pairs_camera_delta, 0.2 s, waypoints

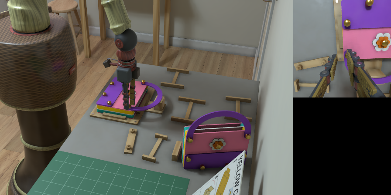R -75 20 1507, 0 82 58, 29 -55 78, 25. Base. Camera 973, 0 -82 -57

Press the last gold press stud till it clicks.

position x=-1 y=+5 z=-1 rotation rx=-0.1 ry=+0.0 rz=+0.0 | base forward=+0 left=+0 turn_left=+0.0
